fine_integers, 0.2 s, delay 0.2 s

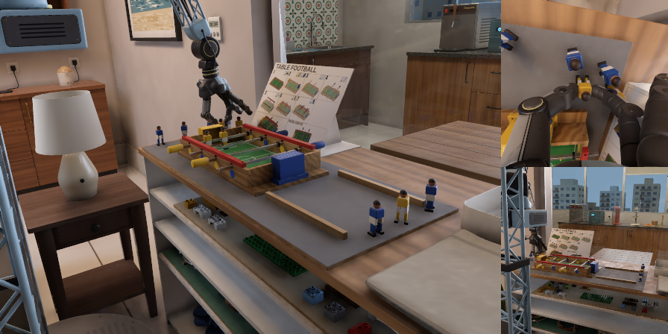R 688 338 69, 14 2 -99, 98 14 14, 15, tips 0 -20 176, 30 114 166, 0 18 178, -30 118 162. Base. Camera 53 -1098 420, 44 84 -32, 88 -48 -6
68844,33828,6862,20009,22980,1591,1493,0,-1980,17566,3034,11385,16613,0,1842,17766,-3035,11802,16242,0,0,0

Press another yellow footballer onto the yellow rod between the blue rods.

68861,31785,12407,18306,24479,1530,42,0,-116,16705,3034,10868,16904,0,-1045,16387,-3034,10520,17096,3,0,1
